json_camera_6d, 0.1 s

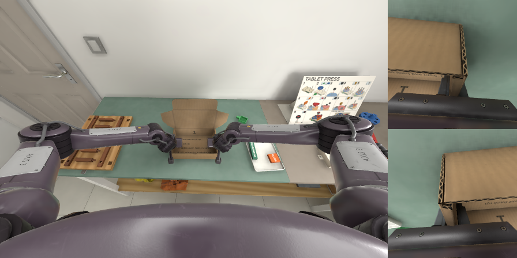R 124 81 768, 0 10 100, -100 -1 0, 16. L -116 79 768, 0 8 100, -100 -1 0, 9. Base. Head 0 54. Camera 695, 0 -58 -81
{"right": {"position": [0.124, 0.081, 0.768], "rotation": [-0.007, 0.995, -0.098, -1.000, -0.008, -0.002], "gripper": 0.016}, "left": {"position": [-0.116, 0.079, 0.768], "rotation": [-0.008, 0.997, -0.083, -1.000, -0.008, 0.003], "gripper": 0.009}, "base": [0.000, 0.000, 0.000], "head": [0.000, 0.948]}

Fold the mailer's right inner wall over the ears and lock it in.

{"right": {"position": [0.129, 0.090, 0.782], "rotation": [-0.003, 0.996, -0.089, -1.000, -0.003, 0.001], "gripper": 0.016}, "left": {"position": [-0.117, 0.083, 0.774], "rotation": [-0.012, 0.997, -0.081, -1.000, -0.011, 0.003], "gripper": 0.000}, "base": [0.000, 0.000, 0.000], "head": [0.000, 0.948]}
